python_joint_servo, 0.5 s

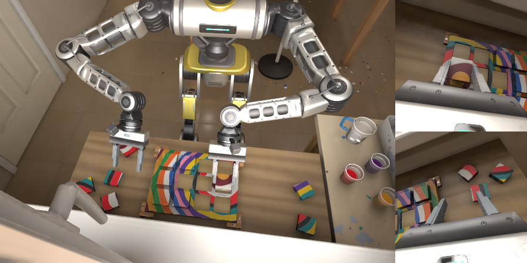R joints 64 62 -79 122 -149 71 76, 499 -259 874, 69 -9 -71, -13 -99 0, 70. L joints 83 26 -101 108 -145 76 91, 517 54 863, 68 -2 -73, -3 -100 -1, 49. Torso joints 361. Base. Camera 842 13 1643, -54 -6 -84, -10 100 -2
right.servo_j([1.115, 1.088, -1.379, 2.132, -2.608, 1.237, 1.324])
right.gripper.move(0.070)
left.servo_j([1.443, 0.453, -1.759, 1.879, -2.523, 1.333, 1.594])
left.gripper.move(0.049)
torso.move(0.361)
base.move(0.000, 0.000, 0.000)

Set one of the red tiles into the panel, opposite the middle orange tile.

right.servo_j([1.063, 1.182, -1.367, 2.029, -2.611, 1.066, 1.269])
left.servo_j([1.427, 0.449, -1.766, 1.869, -2.542, 1.326, 1.604])
left.gripper.move(0.039)
